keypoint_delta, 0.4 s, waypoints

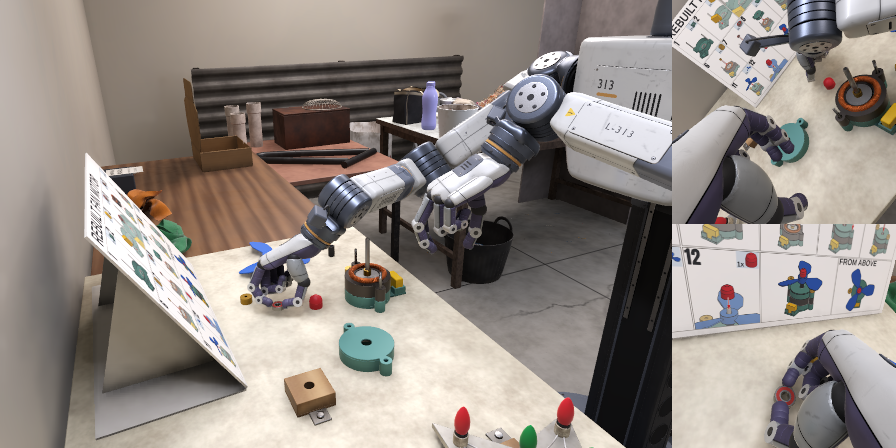R -112 451 712, -9 94 -33, -97 0 24, 8, tips 18 30 107, 18 62 108, 7 43 67, -10 40 60, -21 39 54. L 165 300 654, 0 100 0, 100 0 6, 42, tips 15 -18 124, 24 -75 125, 6 -75 125, -10 -40 66, -21 -40 59. Base. Camera 462, -1 38 92, 100 2 0

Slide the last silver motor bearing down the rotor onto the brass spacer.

R523434512499500502513500495t500503498i501494498m500501497r499502498l500502498 L500500500488500499513500501t500494500i500508500m500508500r500500499l500500499 B500500500
